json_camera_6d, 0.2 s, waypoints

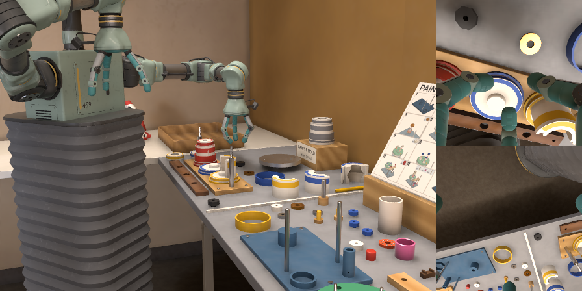R -264 -148 1198, 2 98 21, 50 -19 85, 142, tips 0 -82 147, 71 41 147, -71 41 147. L 68 -25 1724, 2 98 21, 90 7 -42, 41, tips 0 30 146, 24 -14 146, -24 -14 146. Base. Camera 473, -2 -98 -21
{"right": {"position": [-0.264, -0.148, 1.198], "rotation": [-0.867, -0.086, 0.491, 0.498, -0.191, 0.846], "gripper": 0.142, "thumb": [0.000, -0.082, 0.147], "index": [0.071, 0.041, 0.147], "middle": [-0.071, 0.041, 0.147]}, "left": {"position": [0.068, -0.025, 1.724], "rotation": [0.429, -0.197, 0.882, 0.903, 0.067, -0.424], "gripper": 0.041, "thumb": [0.000, 0.030, 0.146], "index": [0.024, -0.014, 0.146], "middle": [-0.024, -0.014, 0.146]}, "base": [0.000, 0.000, 0.000]}

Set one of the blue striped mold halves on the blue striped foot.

{"right": {"position": [-0.261, -0.146, 1.194], "rotation": [-0.867, -0.089, 0.491, 0.498, -0.194, 0.845], "gripper": 0.142, "thumb": [0.000, -0.082, 0.147], "index": [0.071, 0.041, 0.147], "middle": [-0.071, 0.041, 0.147]}, "left": {"position": [0.070, -0.023, 1.721], "rotation": [0.428, -0.202, 0.881, 0.903, 0.070, -0.423], "gripper": 0.049, "thumb": [0.000, 0.032, 0.147], "index": [0.028, -0.016, 0.147], "middle": [-0.029, -0.017, 0.147]}, "base": [0.039, -0.014, -0.042]}
